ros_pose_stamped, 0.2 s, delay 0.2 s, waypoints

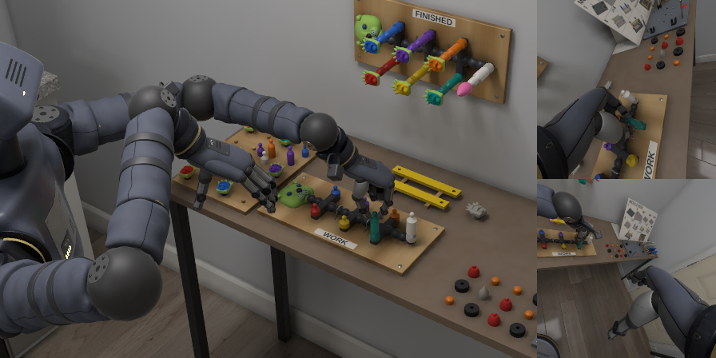R 432 -88 325, 0 0 -100, 100 0 0, 96, tips 15 -12 123, 21 106 124, 4 106 125, -13 107 122, -28 104 102. L 700 143 89, 0 -1 -100, -100 0 0, 3, tips 14 -33 123, 16 -57 125, 7 -44 65, -10 -41 58, -22 -40 53. Base. Camera 485 -1261 1205, 1 81 -58, 100 -6 -7
right_pose: {position: {x: 0.4324, y: -0.0883, z: 0.3247}, orientation: {x: -0.707, y: -0.707, z: 0.000, w: 0.000}}
right_gripper: {position: 0.0960}
right_thumb: {thumb_x: 0.0149, thumb_y: -0.0120, thumb_z: 0.1231}
right_index: {index_x: 0.0211, index_y: 0.1056, index_z: 0.1242}
right_middle: {middle_x: 0.0039, middle_y: 0.1063, middle_z: 0.1253}
right_ring: {ring_x: -0.0126, ring_y: 0.1067, ring_z: 0.1216}
right_little: {little_x: -0.0282, little_y: 0.1044, little_z: 0.1022}
left_pose: {position: {x: 0.7005, y: 0.1429, z: 0.0889}, orientation: {x: 0.707, y: -0.708, z: 0.002, w: 0.004}}
left_gripper: {position: 0.0028}
left_thumb: {thumb_x: 0.0138, thumb_y: -0.0327, thumb_z: 0.1234}
left_index: {index_x: 0.0162, index_y: -0.0569, index_z: 0.1254}
left_middle: {middle_x: 0.0066, middle_y: -0.0440, middle_z: 0.0650}
left_ring: {ring_x: -0.0098, ring_y: -0.0411, ring_z: 0.0582}
left_little: {little_x: -0.0219, little_y: -0.0402, little_z: 0.0526}
base: {forward: 0.0000, left: 0.0000, turn_left: 0.000}

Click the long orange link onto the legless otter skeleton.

right_pose: {position: {x: 0.4326, y: -0.0881, z: 0.3243}, orientation: {x: -0.707, y: -0.707, z: 0.000, w: 0.000}}
left_pose: {position: {x: 0.6934, y: 0.1551, z: 0.1044}, orientation: {x: 0.707, y: -0.707, z: 0.002, w: 0.004}}
left_gripper: {position: 0.0173}
left_thumb: {thumb_x: 0.0148, thumb_y: -0.0257, thumb_z: 0.1244}
left_index: {index_x: 0.0147, index_y: -0.0689, index_z: 0.1256}
left_middle: {middle_x: 0.0066, middle_y: -0.0440, middle_z: 0.0690}
left_ring: {ring_x: -0.0098, ring_y: -0.0411, ring_z: 0.0622}
left_little: {little_x: -0.0210, little_y: -0.0392, little_z: 0.0579}
base: {forward: 0.0001, left: 0.0000, turn_left: 0.000}
